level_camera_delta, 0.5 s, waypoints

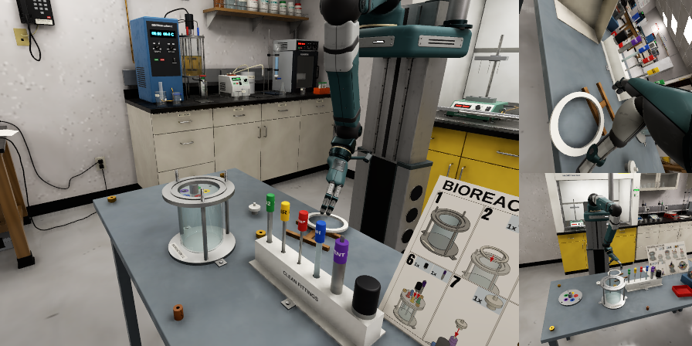R 208 405 829, -23 97 5, -29 -2 -96, 96, tips 15 -35 108, 21 128 108, 4 129 109. Base. Camera 478, 0 35 94, 100 -1 0

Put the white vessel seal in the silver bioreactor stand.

R501524500483530484500t500501500i500499501m500499501
